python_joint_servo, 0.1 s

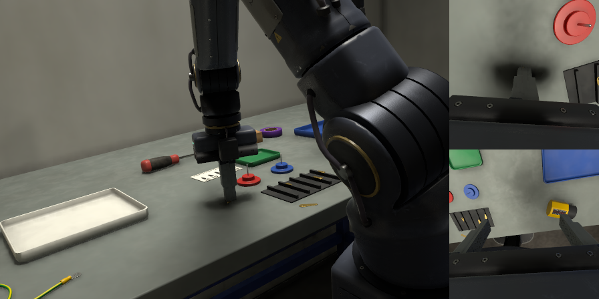R joints -20 21 -5 81 -18 84 18, 469 -176 234, 0 0 -100, 0 -100 0, 110. L joints -8 31 -2 110 -28 44 6, 431 178 13, 1 0 -100, -36 -93 0, 0. Torso joints 447. Camera -192 552 288, 83 -50 -25, -54 -84 -11
right.servo_j([-0.351, 0.360, -0.089, 1.415, -0.308, 1.469, 0.314])
right.gripper.move(0.110)
left.servo_j([-0.141, 0.541, -0.033, 1.923, -0.488, 0.771, 0.106])
left.gripper.move(0.000)
torso.move(0.447)

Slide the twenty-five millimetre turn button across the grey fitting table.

right.servo_j([-0.352, 0.361, -0.089, 1.413, -0.308, 1.470, 0.314])
left.servo_j([-0.174, 0.525, -0.073, 1.966, -0.467, 0.749, 0.247])
